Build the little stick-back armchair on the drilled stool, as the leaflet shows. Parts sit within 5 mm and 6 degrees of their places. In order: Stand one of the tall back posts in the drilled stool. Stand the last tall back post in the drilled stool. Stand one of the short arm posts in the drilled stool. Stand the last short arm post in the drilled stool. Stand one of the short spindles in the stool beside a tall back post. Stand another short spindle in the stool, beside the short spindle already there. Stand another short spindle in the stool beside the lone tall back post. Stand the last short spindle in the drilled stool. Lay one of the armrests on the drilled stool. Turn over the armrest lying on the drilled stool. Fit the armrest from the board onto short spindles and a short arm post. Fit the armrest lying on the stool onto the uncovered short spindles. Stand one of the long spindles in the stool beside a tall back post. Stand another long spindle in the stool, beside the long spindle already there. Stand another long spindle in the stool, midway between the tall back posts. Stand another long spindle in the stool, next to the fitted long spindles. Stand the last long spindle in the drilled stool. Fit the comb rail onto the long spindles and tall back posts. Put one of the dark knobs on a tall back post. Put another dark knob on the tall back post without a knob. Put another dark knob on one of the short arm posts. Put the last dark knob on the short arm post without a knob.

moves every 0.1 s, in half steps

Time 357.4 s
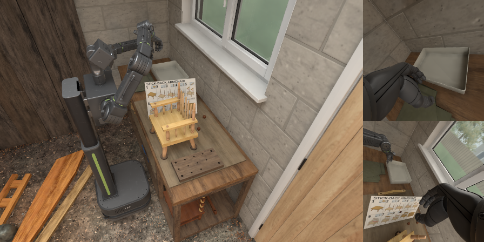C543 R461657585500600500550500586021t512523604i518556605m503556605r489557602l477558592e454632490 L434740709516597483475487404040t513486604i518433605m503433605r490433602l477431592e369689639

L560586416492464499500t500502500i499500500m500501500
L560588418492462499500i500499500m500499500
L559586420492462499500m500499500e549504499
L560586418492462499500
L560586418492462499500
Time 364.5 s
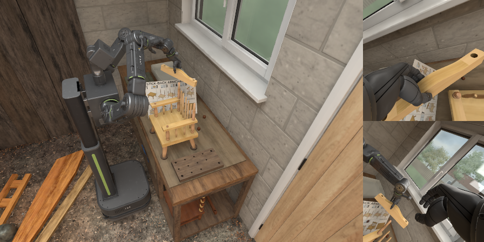C543 R471627523524588541544452576021t512523604i518556605m503556605r489557602l477558592e456644426 L498694582497595468439473425021t512478604i517444605m503444605r489445602l476447592e412646609

L543454379499544497500e551482426
L543464377499544497500e552488422
L544474375499542497500e557500421
L545484374498542499500e562514423
L540494381498540499500e563522428
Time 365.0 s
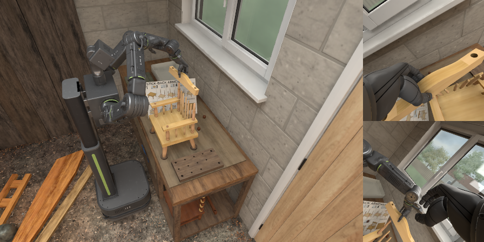C543 R471627522524588541544452576021t512523604i518556605m503556605r489557602l477558592e456644426 L507688556487595470419473448021t512478604i517444605m503444605r489445602l476447592e423644593

L536504394498536499500e557526434
L526516420499526497500
L516528450499516497500
L505528478m501507497l499501500
L500520494
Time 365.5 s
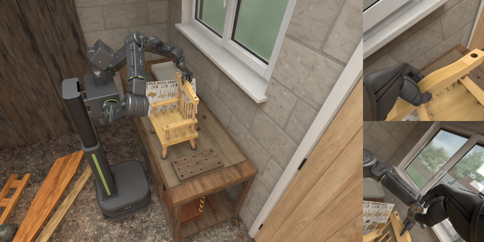C543 R471627522524588541544452576021t512523604i518556605m503556605r489557602l477558592e456643426 L512692542483595472412473462021t512478604i517444605m503444605r489445602l476447592e431649583

hold
L497500501500500500500
hold
L496498501
hold
hold
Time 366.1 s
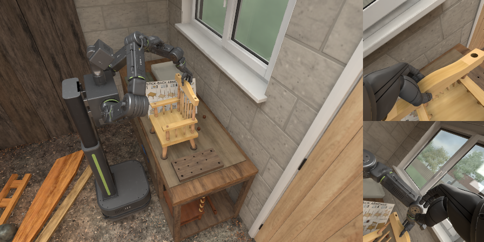C543 R471627522524588542544452576021t512523604i518556605m503556605r489557602l477558592e456644426 L512693542483594472412473462021t512479604i517445605m503444605r489445602l475447592e432649583

Lt499480494l501502500
hold
R495498503
R492498506 L494496504
hold
hold
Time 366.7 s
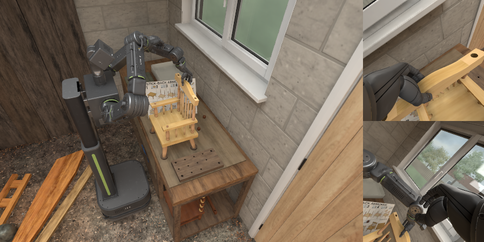C543 R471627523524588541544452576021t512523604i518556605m503556605r489557602l477558592e456643426 L512693542483594472412473462021t512479604i517445605m503445605r489445602l476447592e432649584

hold
hold
hold
L496502501499502491500
L497506501495504484500
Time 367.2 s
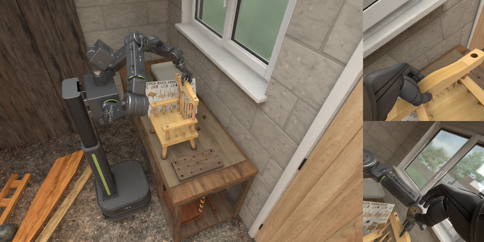C543 R471627523524588542544452576021t512523604i518556605m503556605r489557602l477558592e456643426 L512693542484595472411473462021t512479604i517445605m503445605r489445602l476447592e431649584

L497508503495506477500
L497510503493506477500
L497516503495504482500
L496524501
L496532501
